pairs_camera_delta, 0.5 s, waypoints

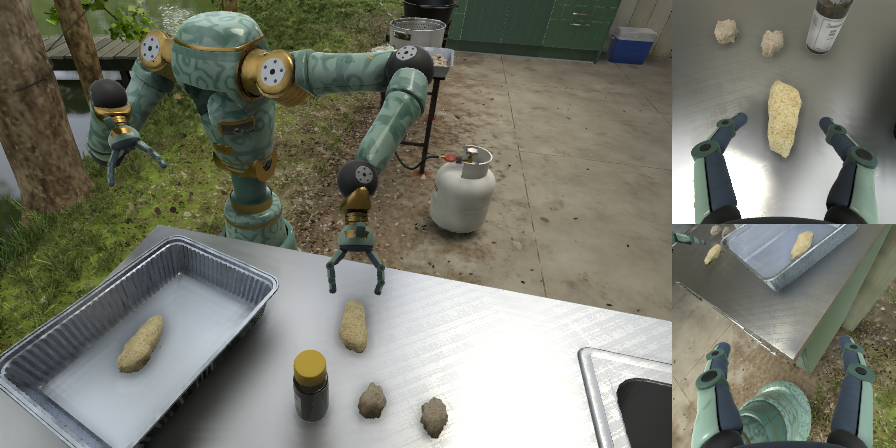R -380 -98 778, 41 90 -16, -90 37 -22, 83, tips 0 -50 96, 0 49 97. L 30 98 628, -3 98 -19, -100 -3 1, 58, tips 0 34 97, 0 -34 97. Camera 1436, 1 -79 -62

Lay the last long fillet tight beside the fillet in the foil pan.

R: position x=+0 y=+0 z=+0 rotation rx=-0.1 ry=+0.0 rz=+0.0 | L: position x=+3 y=+25 z=+4 rotation rx=-0.2 ry=+0.3 rz=+2.8 grip=-8 thumb thumb_x=+0 thumb_y=-4 thumb_z=+0 index index_x=+0 index_y=+4 index_z=+0
